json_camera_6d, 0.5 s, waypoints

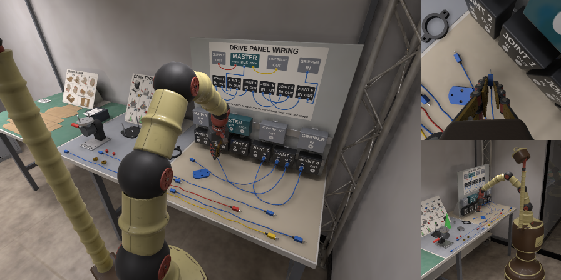R 29 72 1120, -5 73 68, 93 -22 30, 13. Base. Camera 736, -3 -84 -54
{"arm": {"position": [0.029, 0.072, 1.120], "rotation": [-0.371, -0.650, 0.663, 0.927, -0.220, 0.304], "gripper": 0.013}, "base": [0.000, 0.000, 0.000]}

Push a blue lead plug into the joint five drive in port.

{"arm": {"position": [0.121, 0.080, 1.070], "rotation": [0.175, -0.687, 0.705, 0.983, 0.076, -0.170], "gripper": 0.000}, "base": [0.000, 0.000, 0.000]}
